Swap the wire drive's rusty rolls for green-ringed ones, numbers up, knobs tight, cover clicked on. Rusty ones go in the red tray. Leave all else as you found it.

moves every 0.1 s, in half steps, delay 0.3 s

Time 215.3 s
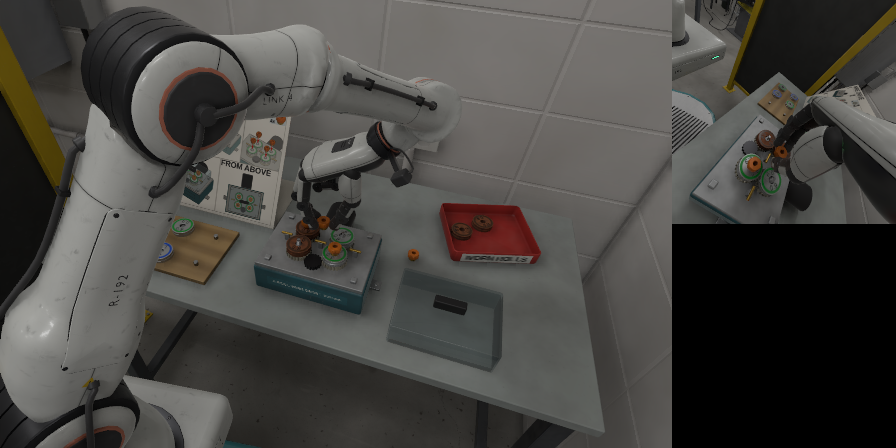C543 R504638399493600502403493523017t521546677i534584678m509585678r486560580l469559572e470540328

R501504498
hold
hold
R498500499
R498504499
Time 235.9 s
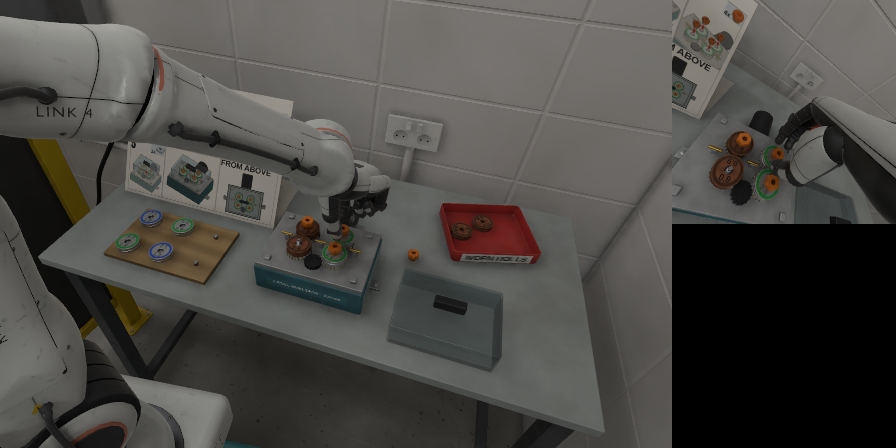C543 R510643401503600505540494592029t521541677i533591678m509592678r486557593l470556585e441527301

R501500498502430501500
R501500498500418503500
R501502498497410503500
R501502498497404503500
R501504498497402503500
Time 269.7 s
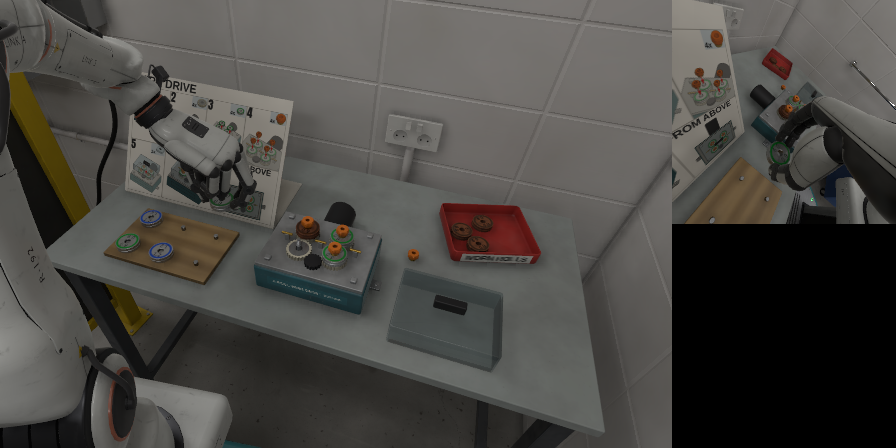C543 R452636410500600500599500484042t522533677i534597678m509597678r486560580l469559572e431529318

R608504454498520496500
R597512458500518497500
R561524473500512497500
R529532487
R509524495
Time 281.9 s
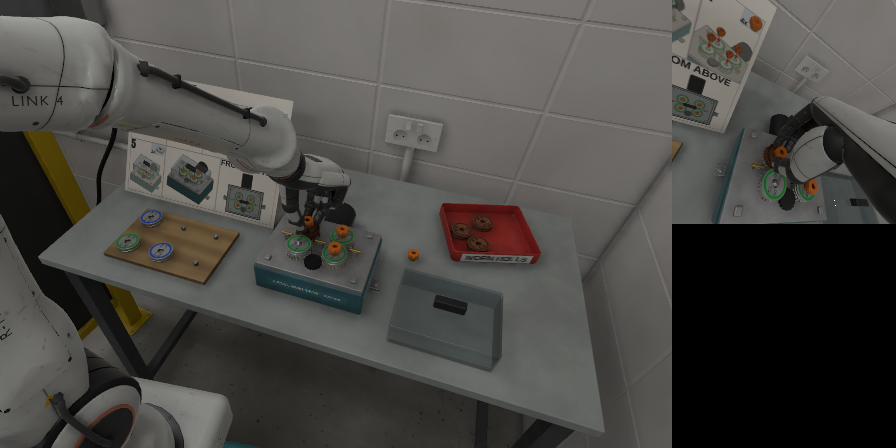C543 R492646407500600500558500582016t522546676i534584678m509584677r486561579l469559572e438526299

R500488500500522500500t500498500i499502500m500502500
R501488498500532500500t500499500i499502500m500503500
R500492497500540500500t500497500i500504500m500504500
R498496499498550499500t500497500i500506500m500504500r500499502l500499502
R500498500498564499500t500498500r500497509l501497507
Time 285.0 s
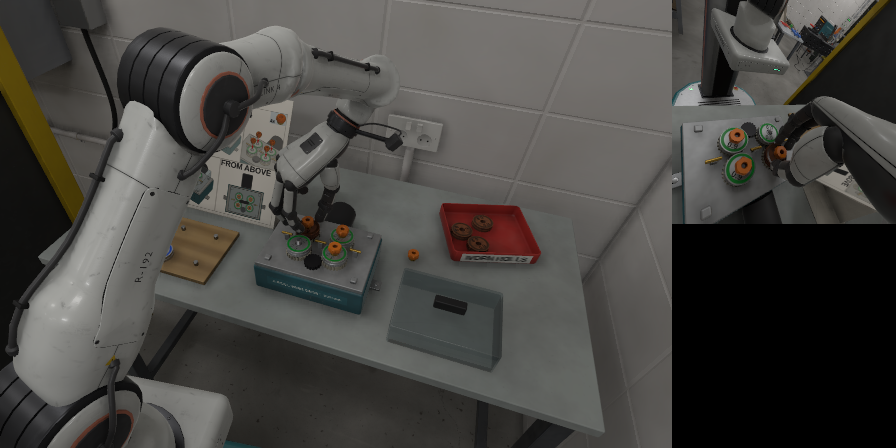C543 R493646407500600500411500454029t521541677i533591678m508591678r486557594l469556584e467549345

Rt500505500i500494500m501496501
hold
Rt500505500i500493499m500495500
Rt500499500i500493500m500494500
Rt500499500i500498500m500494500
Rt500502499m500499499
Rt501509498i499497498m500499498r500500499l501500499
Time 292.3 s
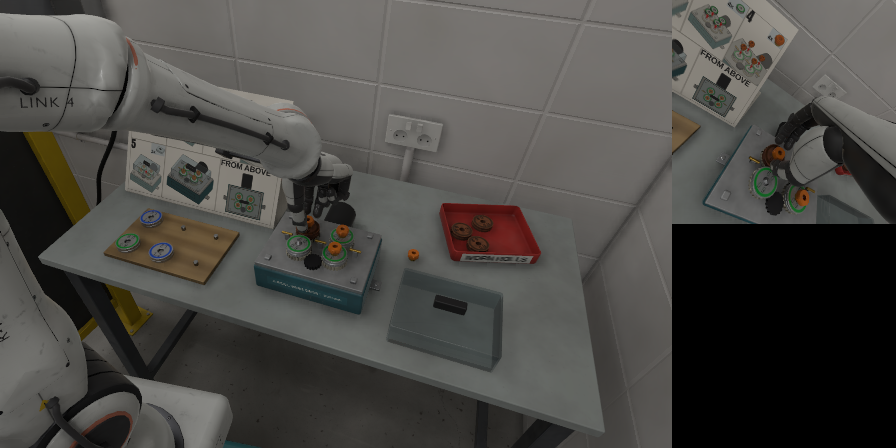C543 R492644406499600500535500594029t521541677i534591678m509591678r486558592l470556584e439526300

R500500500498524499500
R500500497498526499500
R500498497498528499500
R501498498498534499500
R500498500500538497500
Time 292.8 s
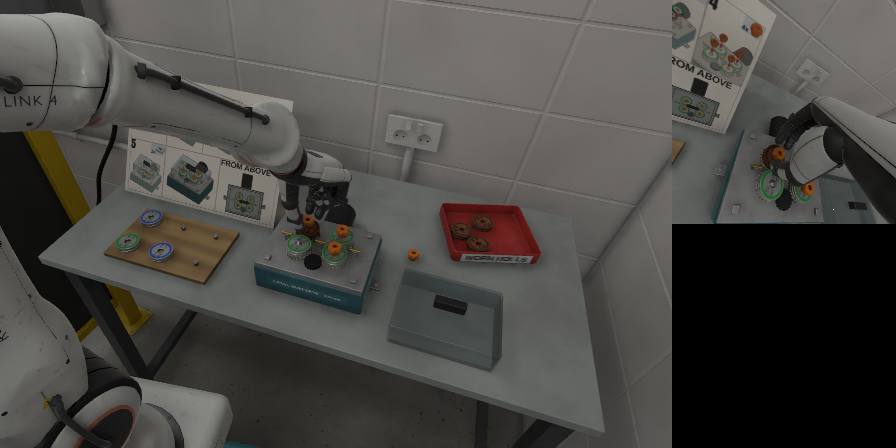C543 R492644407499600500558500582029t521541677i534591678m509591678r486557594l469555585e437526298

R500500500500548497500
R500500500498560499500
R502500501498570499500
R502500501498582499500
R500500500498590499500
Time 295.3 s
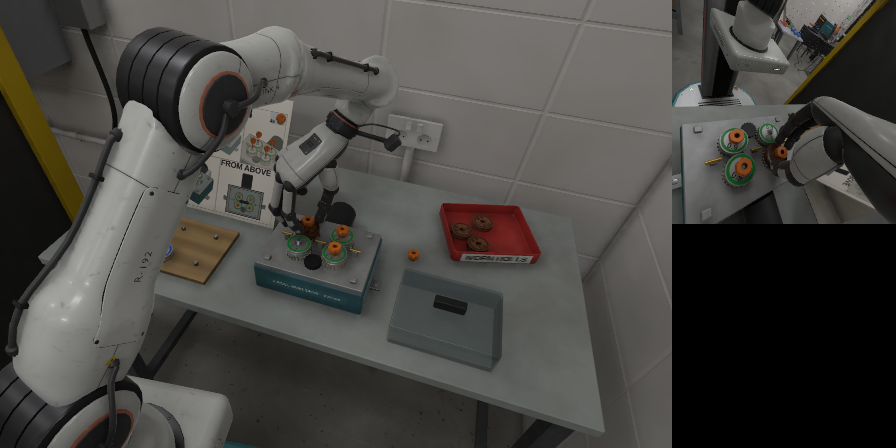C543 R493646406501600499411500454029t521541677i534591678m509591678r486557594l469555585e467549345

Rt500500499i500495500m500495500
Ri500495500m499500500
Rt500504499i500499500m500499500
Rt500511498i499498499m500498499r500500498l501500498
Rt501514497i499497498m500495498r500500496l501501496
R498498499500480500500t501511497m500496498r500500496
R497498497502438501500t501511497m500495497r500500496l501501496
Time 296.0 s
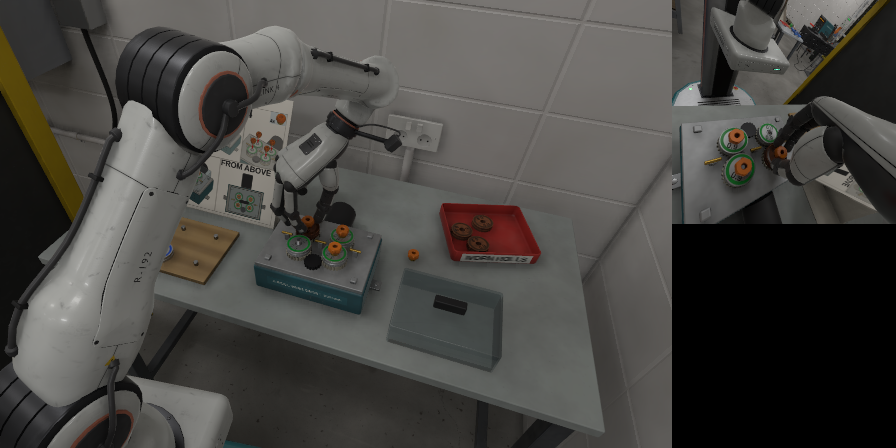C543 R492646406500600500411500454021t521543677i534584679m509586678r486557594l469555585e467549344

R497498497500404500500t501512497i499495499r500500496l501501496
R497498497498392499500t500514497m500494498r500500496
R498498499498390499500t500515496i499494498r500501496l500501497
R498498499497386497500r500501496l500501497
R497498497497388497500r499501496l500501497
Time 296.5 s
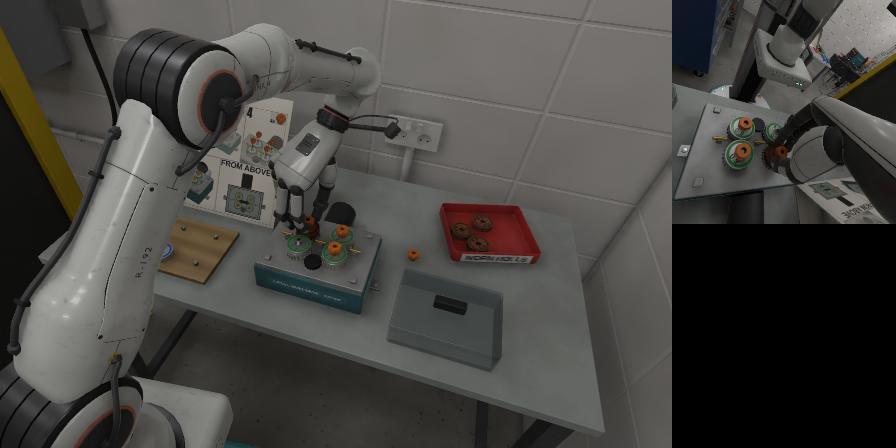C543 R493646407499600501438501422018t522546677i534585678m509586677r486557588l470557579e463551348

R498496499498388496500m499494497r499501496l500501497
R500496497500388497500
R500496497498388499500r500502498l500501498
R500496497500390497500
R500496497501392498500
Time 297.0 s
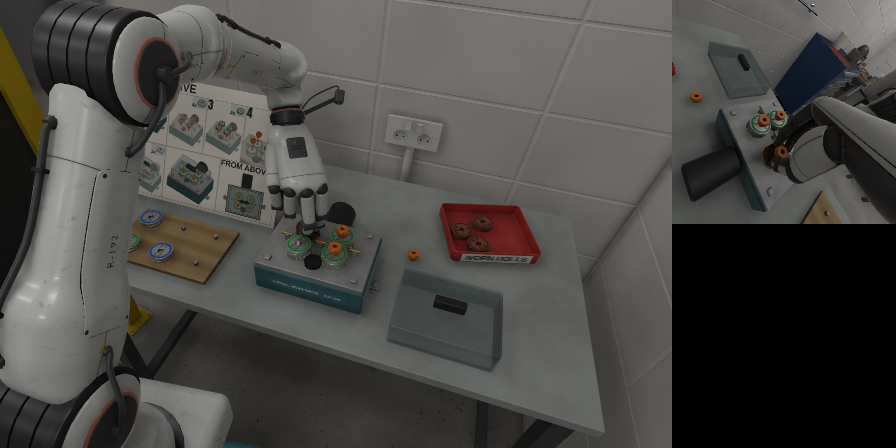C543 R492646407499600501538501408018t522546677i534585678m509586678r486558582l470558574e449542343

R500496497501394498500r499502499
R500496497501400498500
R501496496503404500500
R501496496503416500500
R500496497503426500500
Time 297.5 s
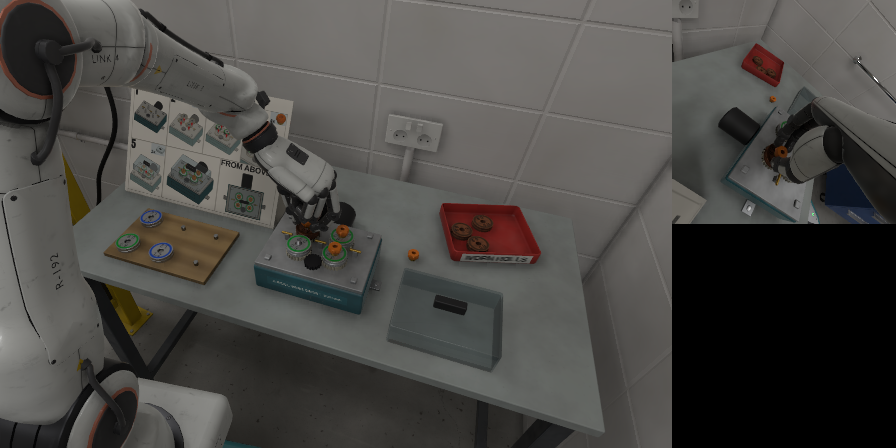C543 R492646407499600499599501487018t522546677i534585678m508585677r486560580l469559572e440530320

R500498497504436501500
R500498497504446501500
R501498498503458500500
R501498498503464500500
R501498498503470500500t498514496
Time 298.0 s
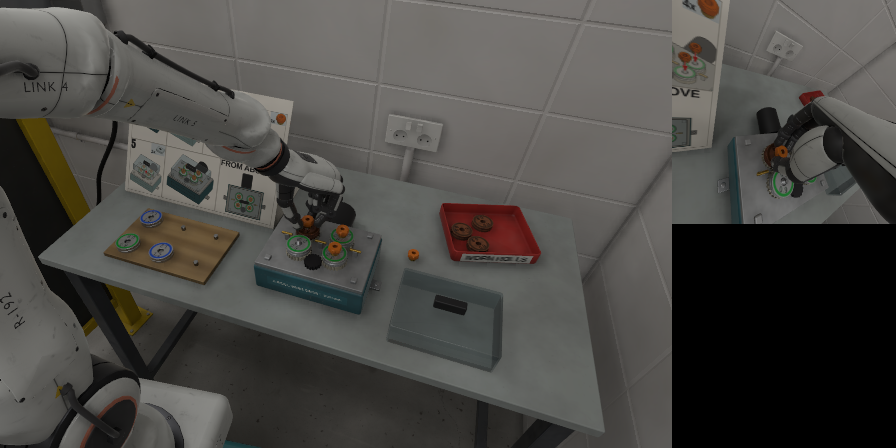C543 R492646407500600499580501560017t522546677i534585678m508586677r485561580l469559572e438527302

R501498498502474501500
R500498500502476501500
R501498498502476501500
R501498498502476501500
R501498498502476501500
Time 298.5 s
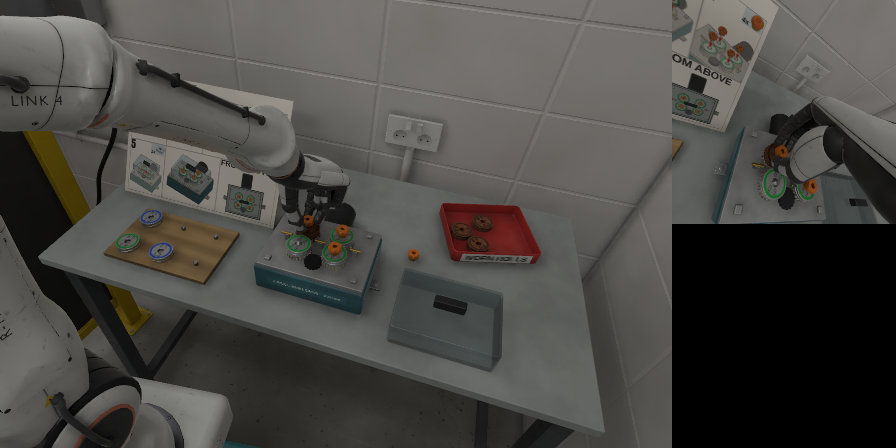C543 R492646406500600499555501583017t522547677i534585678m508586677r485561580l469559572e438526299

R501498498502474501500
R500498500502470501500
R500498500502466501500
R500498500502462501500
R502498501502456501500
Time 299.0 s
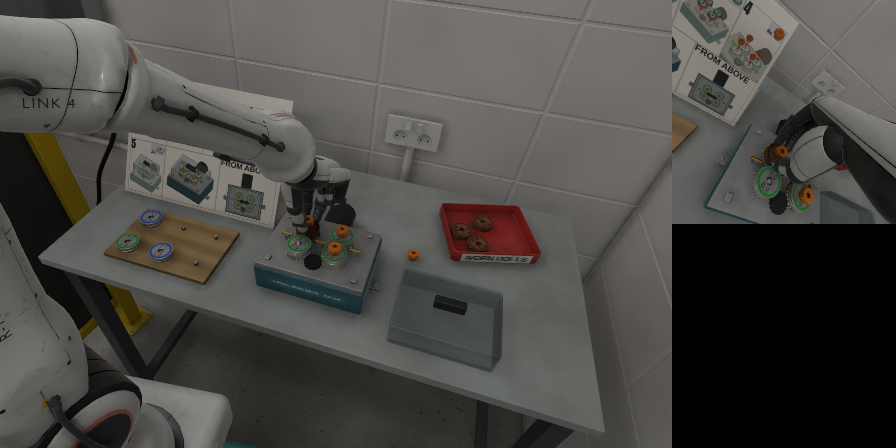C543 R492646406501600499534500594017t521547677i534585678m508586677r485561580l469559572e439526300

R502498501500448503500
R500498500500444503500
R500498500500432503500
R500498500500418503500
R500498500500408503500
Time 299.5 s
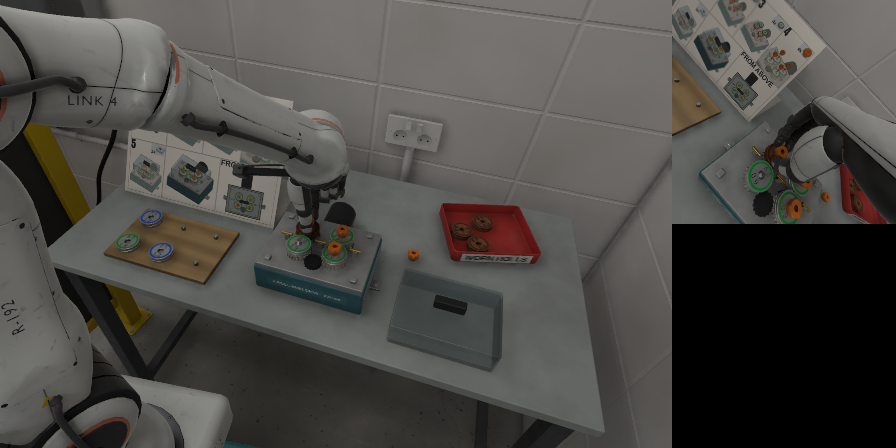C543 R492646406501600500494500600018t521546677i534585678m508586677r485561580l469559572e444527306

R500498500497400503500
R499498502497396503500
R499498502497396503500
R499498502496416502500
R499498502495458503500
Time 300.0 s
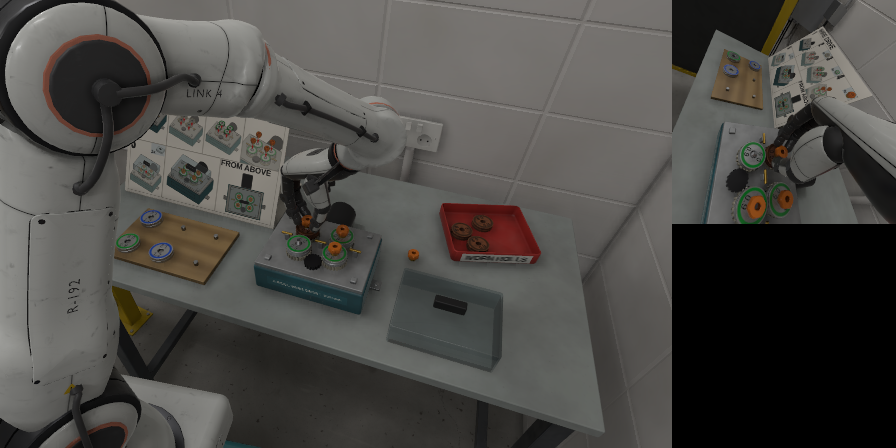C543 R493646406502600501424501565018t521546677i534585678m508586677r485561580l469559572e459534321

hold
hold
hold
R496496499498504499500t500508498i499497499m500497499
R496494499498510499500t500501500i500499500m500499500
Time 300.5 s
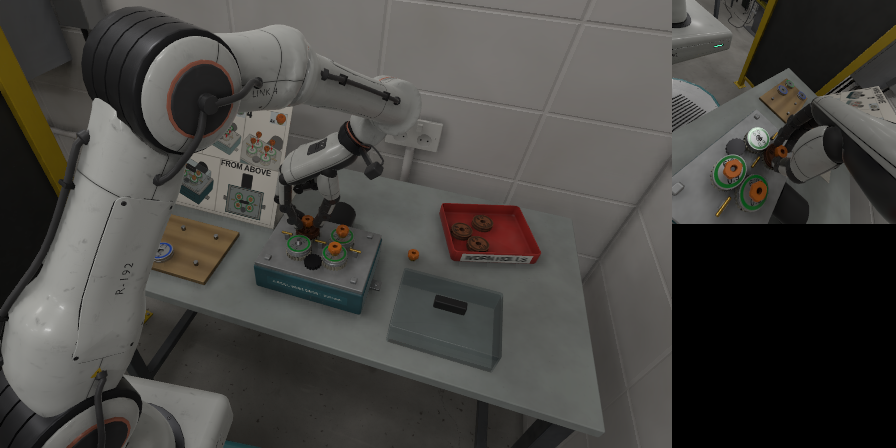C543 R493646406500600501401500511018t521546677i534585678m508586677r485561580l469559572e467542334

R497488497500540500500t500499500i500501500m500501500
R497484497500574500500t500499500i500502500m500502500
R497484497500594500500t500499500i500503500m500503500
R498492499501602498500t500498500i500503500m500503500
R500496497503602497500t500497499i500503500m500503500
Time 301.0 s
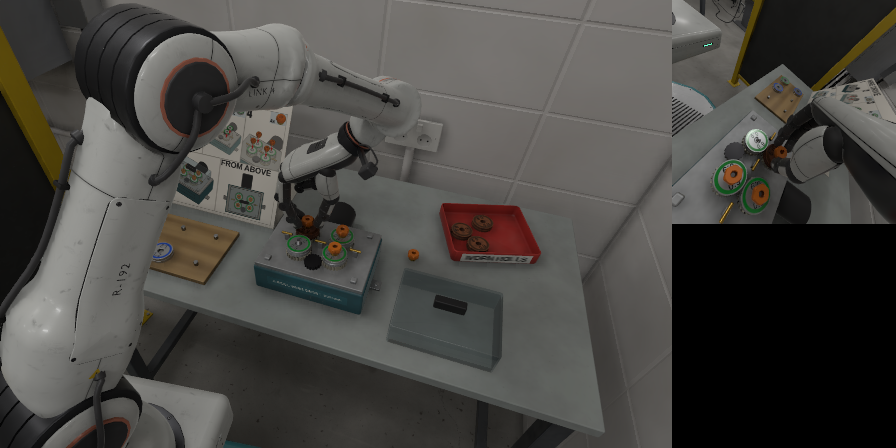C543 R493645407500600500403500525020t521544677i534586678m508586678r485561580l469559572e465540331

R498498496503598497500i500502500
R498498496503588497500i500502500r500498503l501498503
R498498496503574497500m500501500r501496505l500499505
R498496496503564497500t500501500r501497509l500497508
R498498499501554496500i500501500r501500506
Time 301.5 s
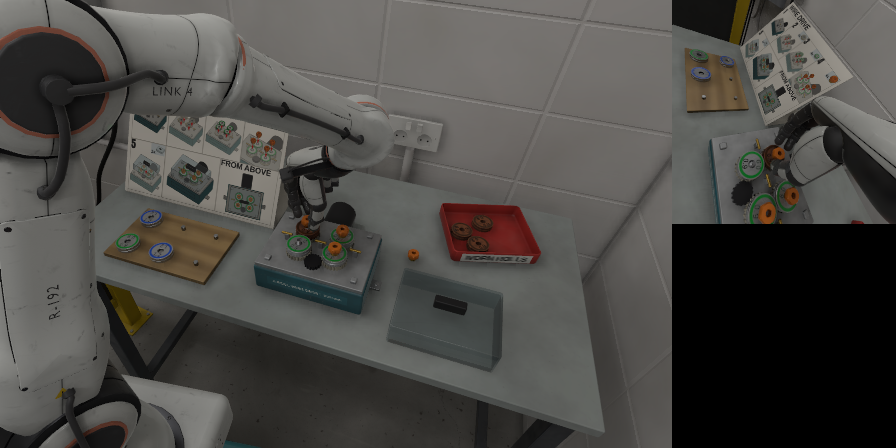C543 R492644407499600498461501592028t521541677i534590678m508590678r485561580l469559572e451529312

R498498499501548496500m501501500r500500504l500500504
R498498499501540496500r499500503l501500502
R498498499501534498500r499500503l501500502
R500498500501530498500r500500503l501500502
R500498500500528497500r500500503l501500502
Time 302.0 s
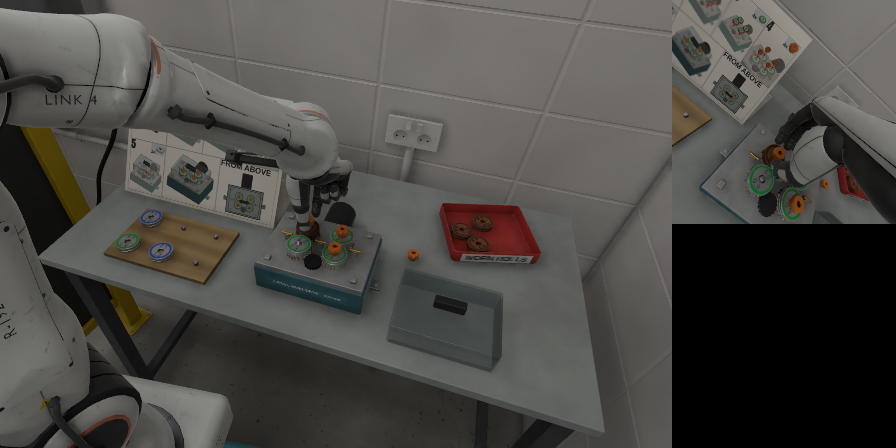C543 R492644406499600499519501598029t521541676i534591678m508591678r487558589l469556581e440527302

R498498499500526497500
R498500499500526497500l500499501
R500500500498526499500l500499501
R500498500500526500500
R500498500500528500500
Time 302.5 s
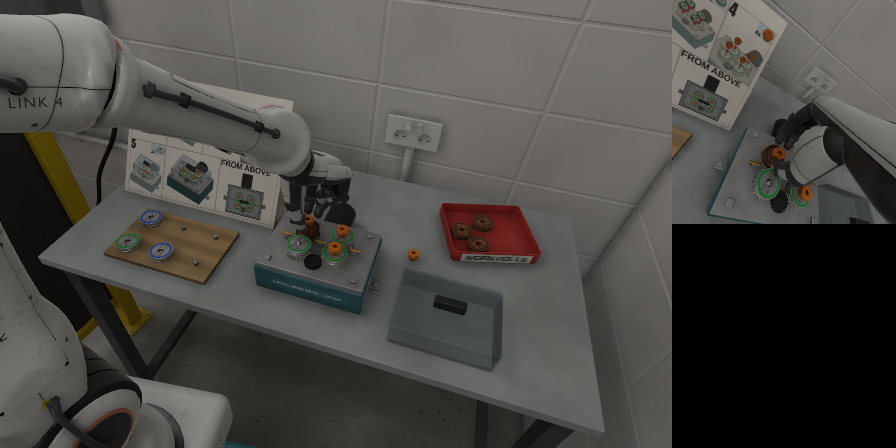C543 R492644406500600500547500588029t521541676i534592678m509592678r486558593l470556584e437526298

R500498500498534499500
R500498500498538499500
R500500500500548497500
R500500500500562497500
R502498501498570499500
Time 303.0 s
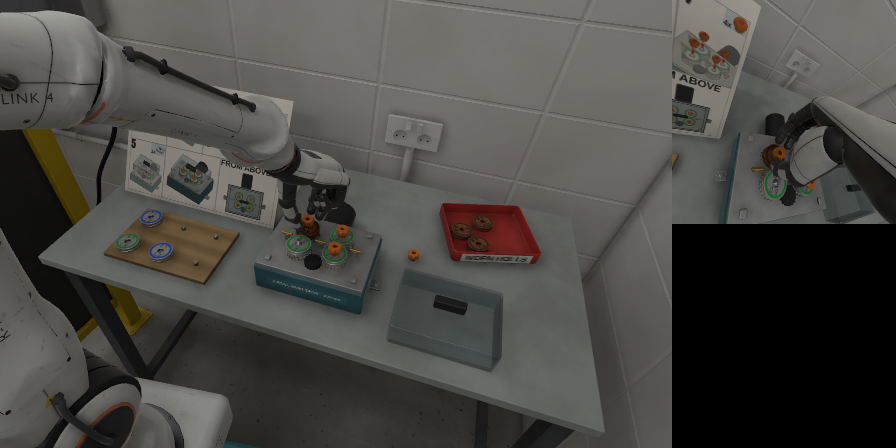C543 R492644406499600500570501572029t521541676i534592678m509592678r486557593l469555585e437526299

R500500500497580500500
R500502500496590499500
R499502502496598499500
R497502500497602500500
R498502499497606500500
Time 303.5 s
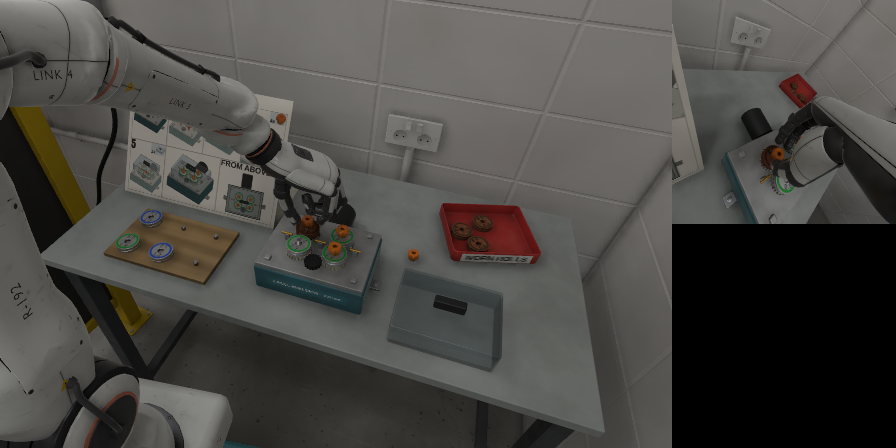C543 R493643406499600502598500519029t521541676i534592678m509592678r486557593l469555585e439527308

R498504499496608502500
R498504499497610503500
R498504499497610503500
R497502497499612504500
R498504499500612503500
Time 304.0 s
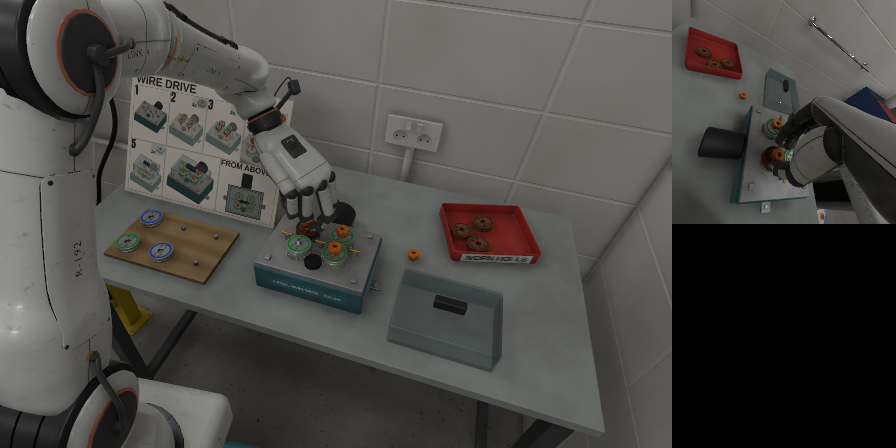C543 R493643407502600501569500428029t521541676i534592678m509592678r486557593l469555585e444537335

R500502497500612503500
R498502499502610504500
R498504499503608505500
R500510497505602504500
R500512497503582503500
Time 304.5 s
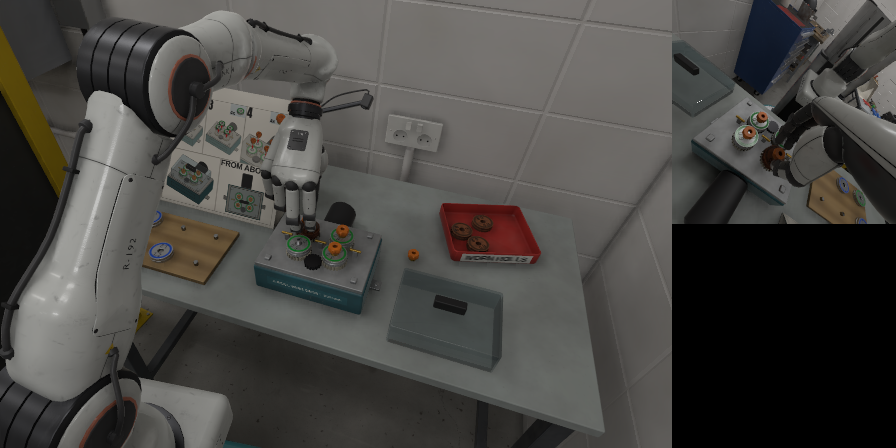C543 R493644406502600499470500405029t521541676i534592678m509592678r486557593l469555585e458549349

R498504499505540504500
hold
hold
hold
R498498499t500504500i500496500m500495500
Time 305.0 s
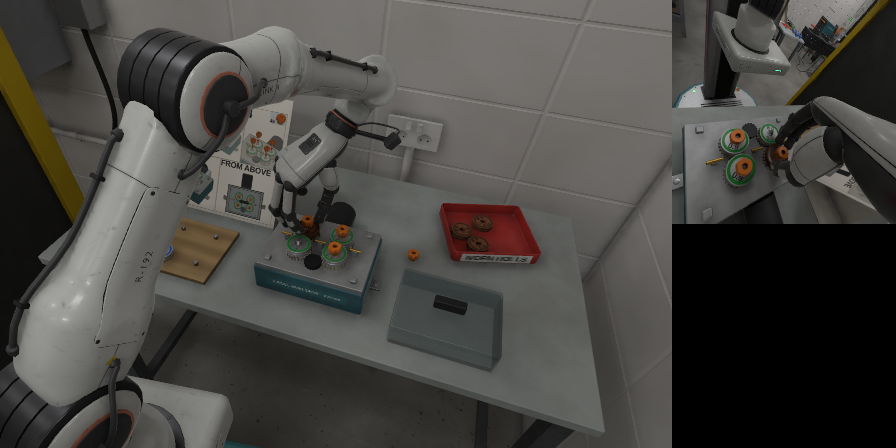C543 R493646406501600498411500454029t521541676i534592678m509592678r486557593l469555585e467549345

hold
R498498499500500500500t500504500i500495500m500495500
Rt500499500i500495500m500495500
Ri500495500m500495500
Ri500495500m499500500
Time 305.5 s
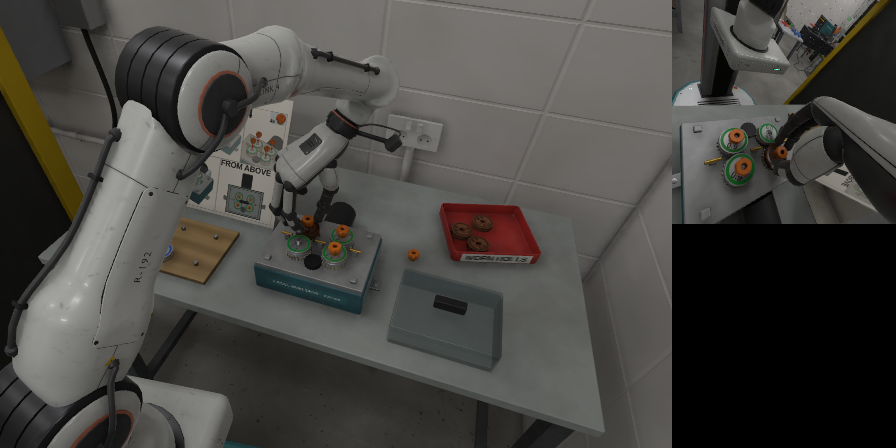C543 R492646406500600500411500454024t521544676i534589678m509588678r486557593l469555585e467549344

Rt500501500i499500500m500499500
Rt501507499i499498499m500497499r500500499l501500499
Rt501511498i499496498m500494498r500500496l501501496
Rt501508498m499495498
R500498497500480500500t501509498r500500496l501501496
R500498497500438500500r500500496l501501496
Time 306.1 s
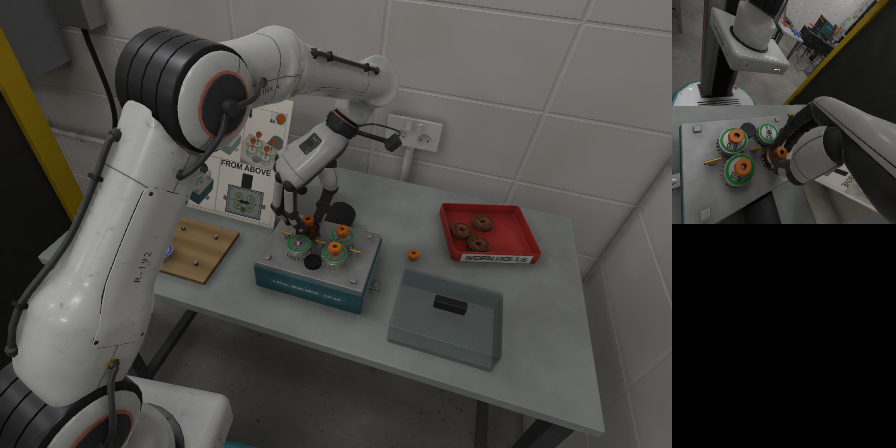C543 R492646407500600500411500454019t521544677i533584678m509585678r486557593l470555584e467549344

R498500499500406500500m500495498r500500496
R498500499498394499500t500510497i499495498r500501496l500501497
R498498499498390499500t500512496i499494498m500494497r500501496l500501497
R498498499498388499500r500501496l500501497
R498498499498388496500r500501496l500501497
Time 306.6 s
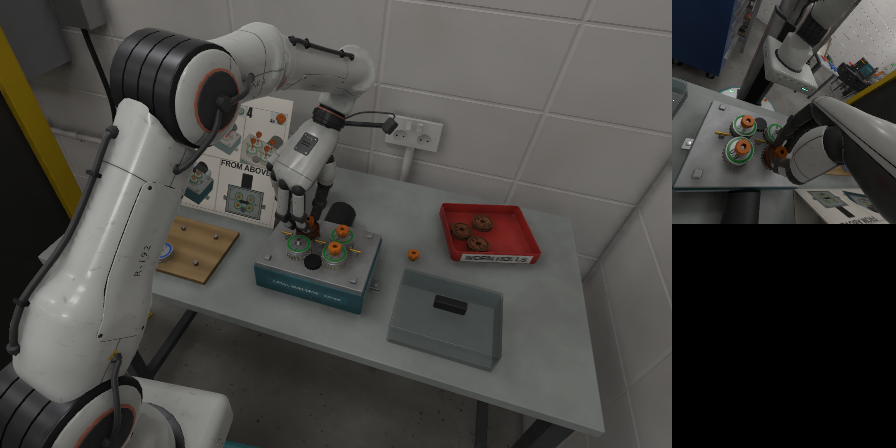C543 R492646407499600501445501416018t522545677i534584678m508584678r486557586l470557578e464551348

R498498499498388496500l500501497
R498496499498388499500t499512497r499502498
R500496500498390499500
R498496499501392498500
R498496499501392498500r500502499
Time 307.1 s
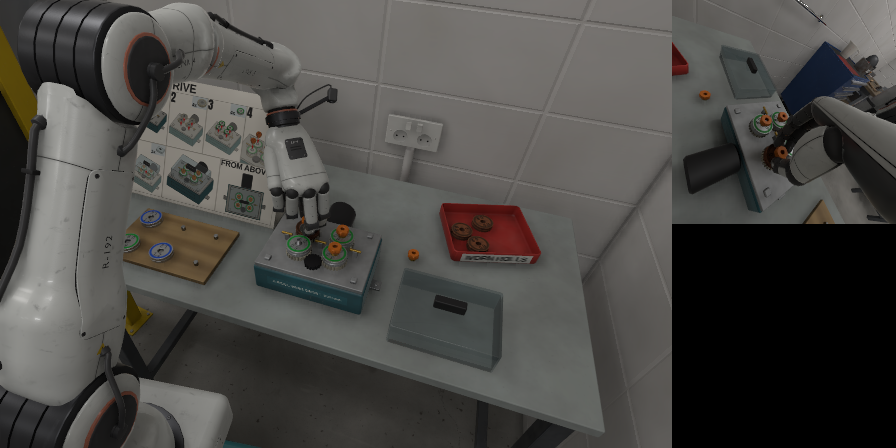C543 R492646407499600500547501412017t522545676i534584677m508584677r486559581l469559573e449543343

R498498499501398498500
R498496499503400500500
R498496496503406500500
R498498496503414500500
R498498496504424501500
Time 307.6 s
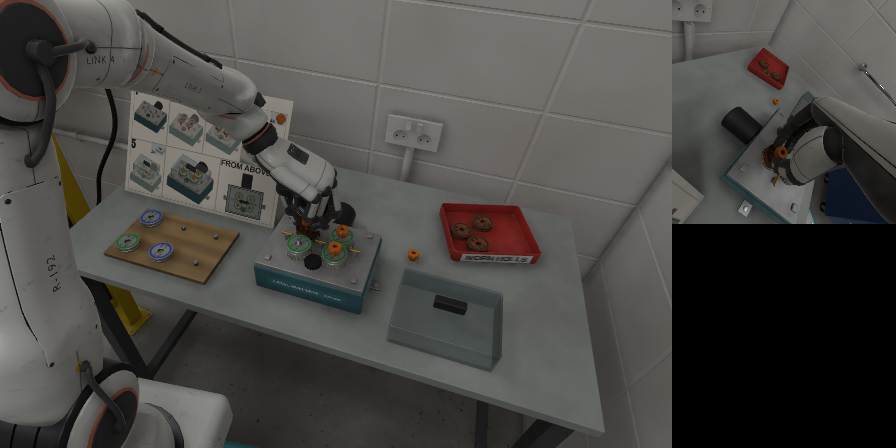C543 R493646407500600499600500493017t521545676i534583677m508584677r486561580l469559572e440530320

R498498496504432501500
R498498496504444501500
R500498497502454501500
R500498497502464501500
R500498497503470500500
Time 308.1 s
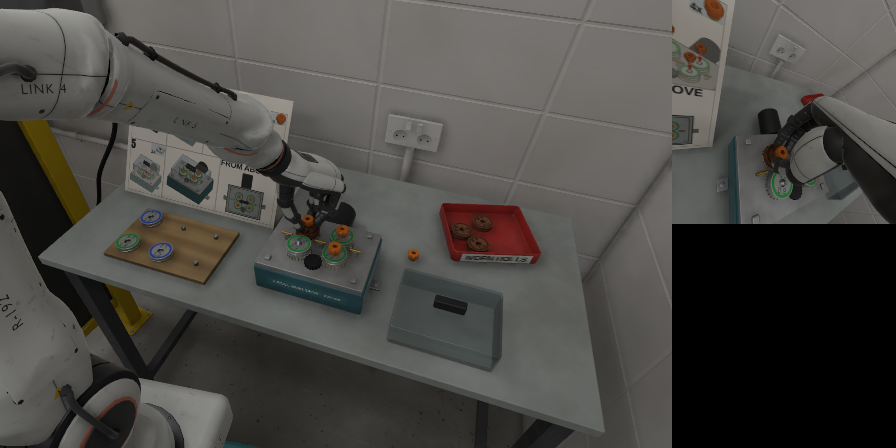C543 R492646407500600499578501563017t521546676i534584678m508584678r486561580l469559572e438527302

R500498497503474500500
R500498497502476501500
R500498497502476501500
R500498497502476501500
R500500497500476503500
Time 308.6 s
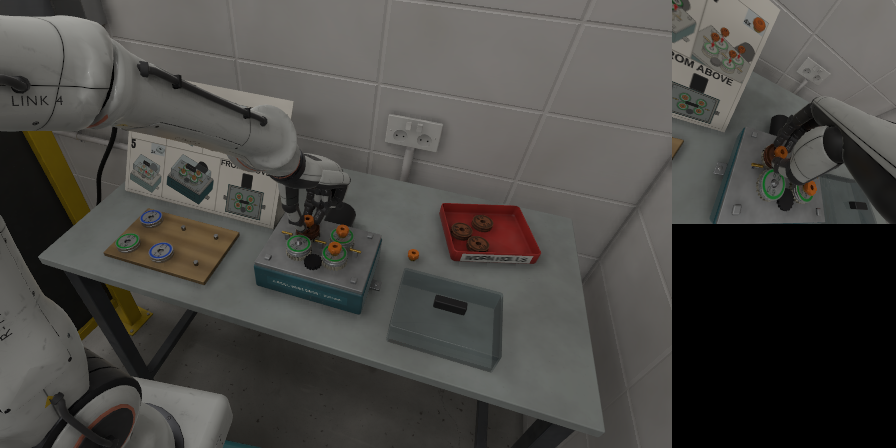C543 R492646407501600499554500584017t521546676i534584678m508584678r486561580l469559572e438526299

R500498497500474503500
R500498497502472501500
R500500497502468501500
R500498497500464503500
R501498498500456503500
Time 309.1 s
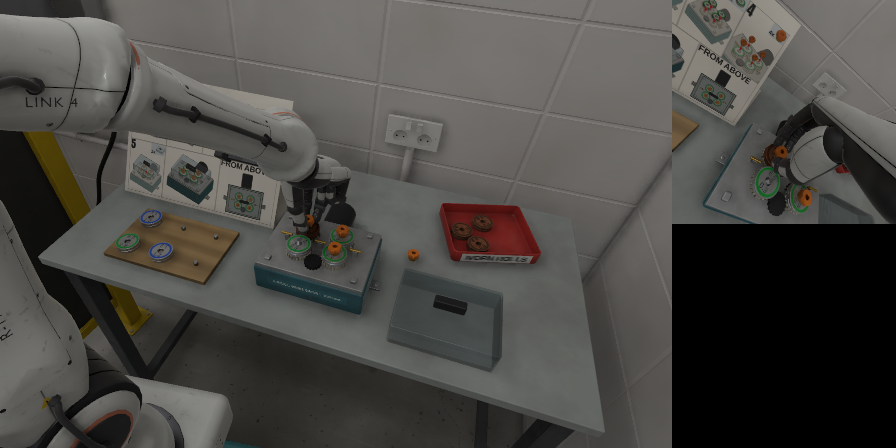C543 R492646407501600499531500595017t521546676i534584678m508585678r486561580l469559572e439526300

R500498500500448503500
R498498499500440503500
R501500498500428503500
R501500498500416503500
R501500498500406503500
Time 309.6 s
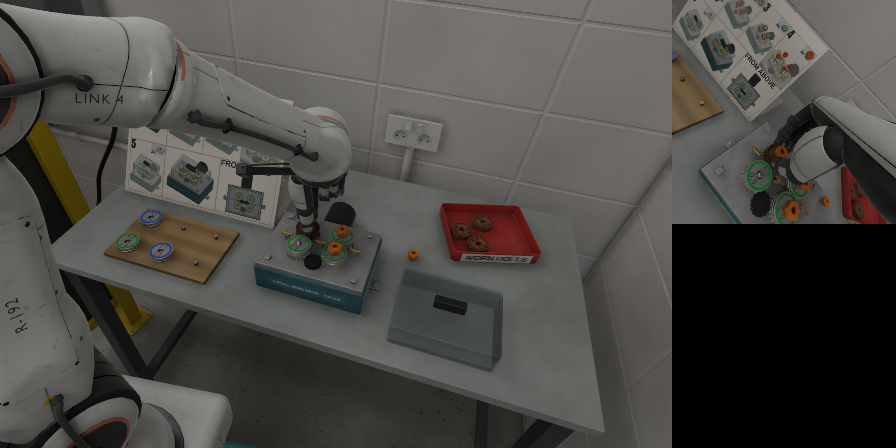C543 R492646407501600499490501599017t521546676i534584678m508585678r486561580l469559572e444527305

R501500498499400504500
R501502498496396505500
R500500500496396505500
R500486500497426503500
R498468496496464502500
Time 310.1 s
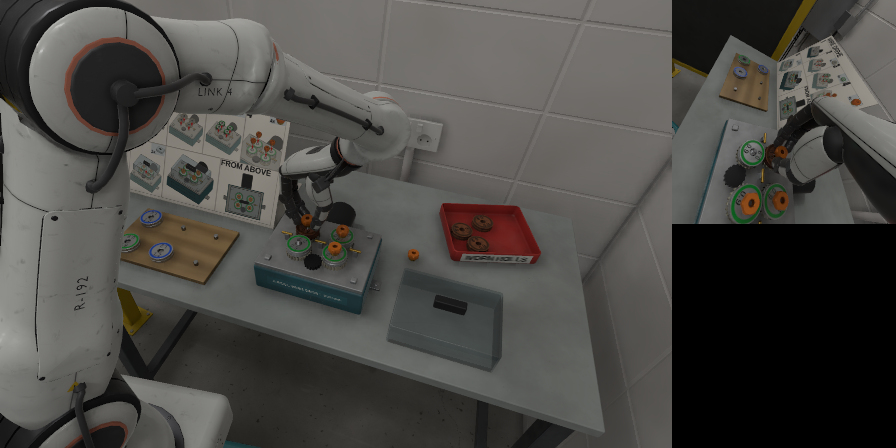C543 R492645406502600501417501556017t521546676i534584678m509585678r486561580l469559572e459534320

R490466468
R481478438496504502500
R481498435499508502500
R487516456499506502500
R493520481
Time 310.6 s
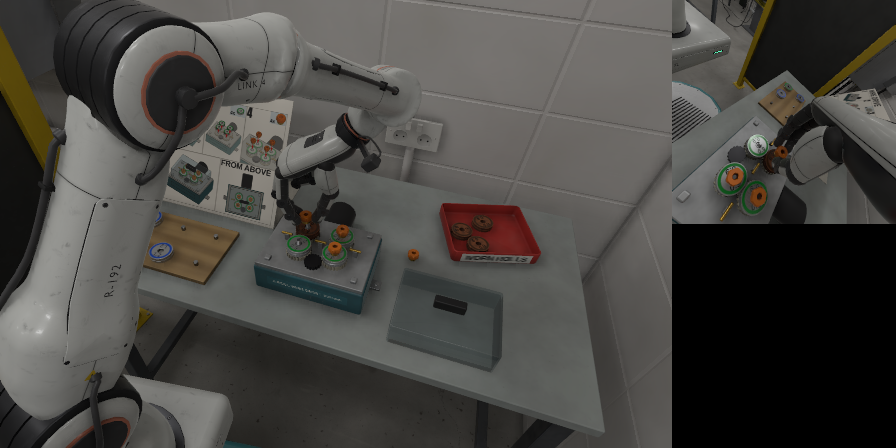C543 R491640402501600501401501513017t521546676i534584678m508585678r486561580l469559572e464539330

R498508493
hold
hold
R498500499
R498502499
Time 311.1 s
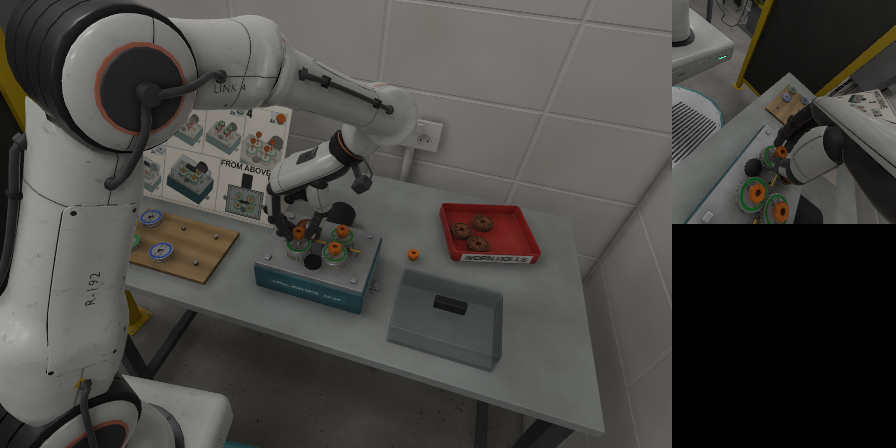C543 R489643394500600500401500517017t521546676i534584678m508585678r486561580l469559572e461535324

R497506497
R497510497
R498510499
R500510497
R500510497
R498508499
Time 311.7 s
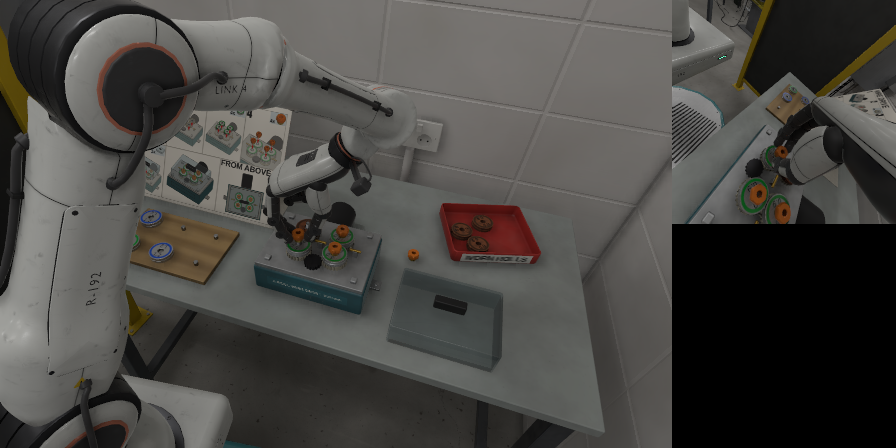C543 R489644394500600500401500517017t521546676i534584678m508585678r486561580l469559572e461536324

hold
R500498497
hold
hold
hold
hold
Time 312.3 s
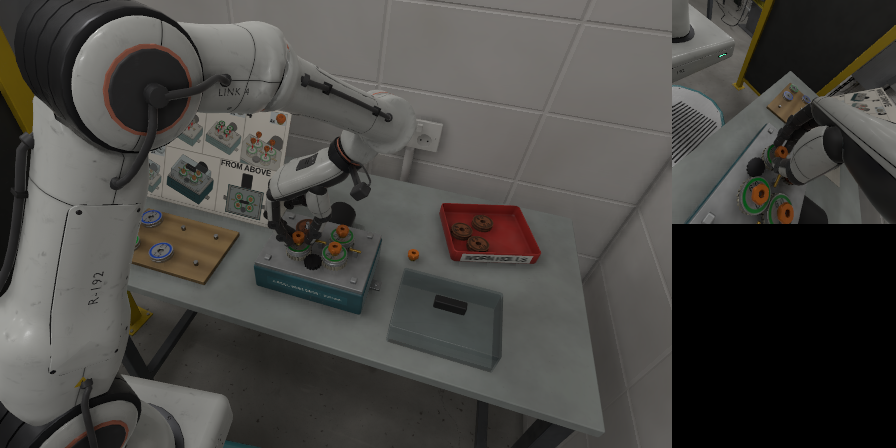C543 R489646394500600500401500517017t521546676i534584677m508584677r486561580l469559572e462536324

hold
R498500499500544500500
R498500499500590500500
R500498497501608498500
R500498497501610498500
R500498497503602497500
R500498497504594495500
R500498497504582495500
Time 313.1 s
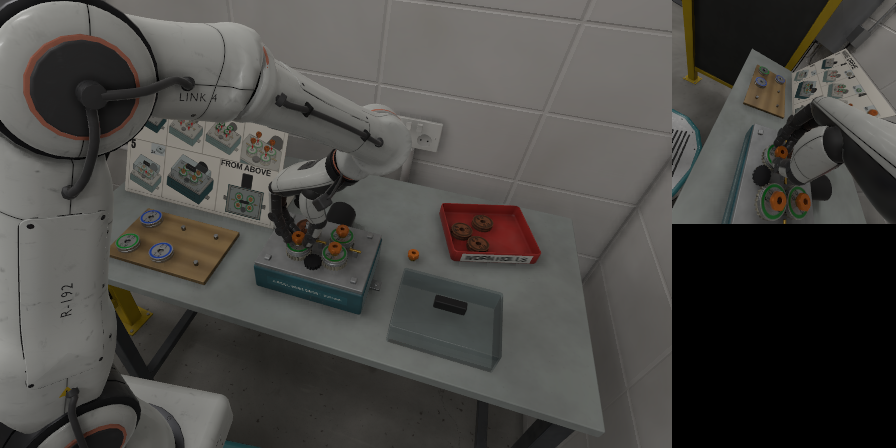C543 R489646394499600499424500565017t520545676i534583677m509584677r486561580l469559572e455531314

R500498497503568497500
R500500497501560496500
R498500499501550496500
R498500499500540497500
R500500497500534497500
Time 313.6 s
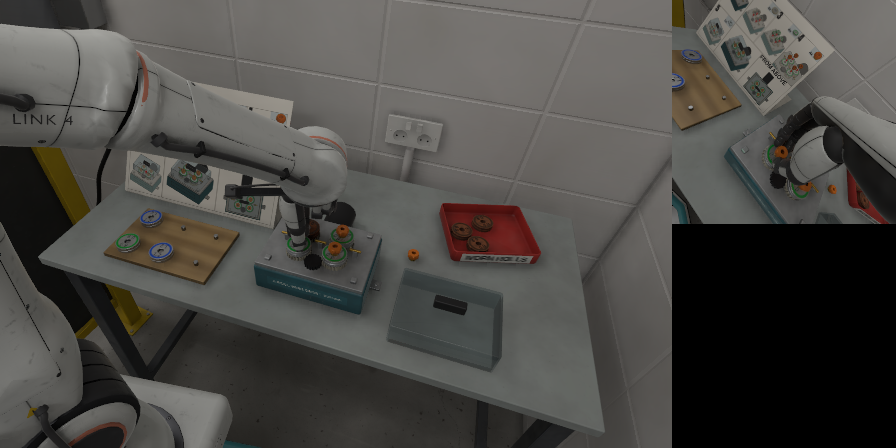C543 R488646394498600499498500600017t520546676i534584677m509585678r486561580l469559572e438526297

R500500497500530497500
R500500497500528497500
R500500497500524497500
R500500497500522500500
R500500497500522500500
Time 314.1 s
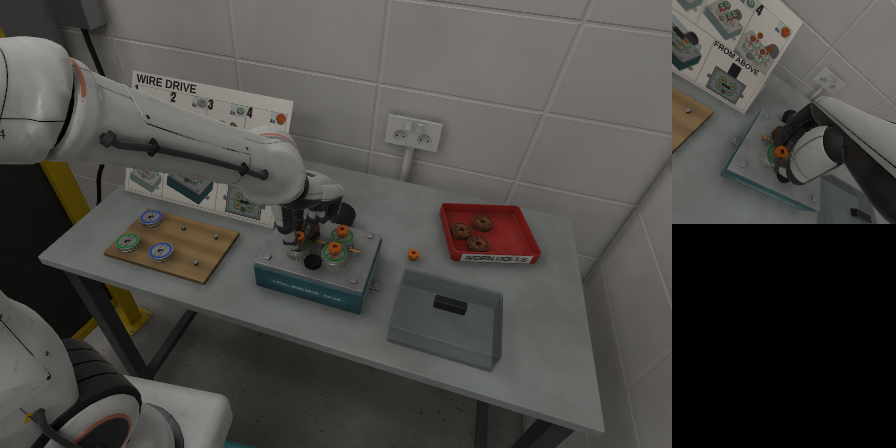C543 R488646394499600500537500593017t520546676i534584678m509585678r486561580l469559572e432526290

R500500497498522499500
R500500497498524499500
R500500497498526499500
R500500497498532499500
R500500497498536499500
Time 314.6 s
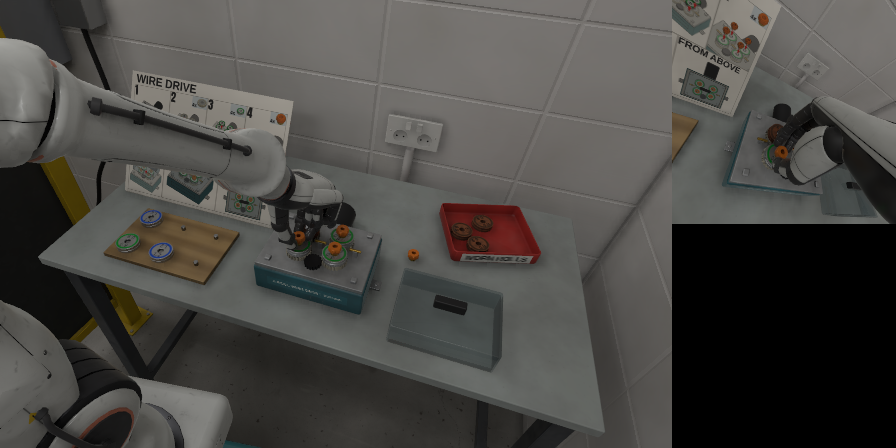C543 R488646394500600500557500582017t520546676i534584678m509585678r486561580l469559572e432526288

R500500497498544499500
R501500498498556499500
R501500498498564499500t502511497i498493498
R501500498498576499500
R501498498497588500500
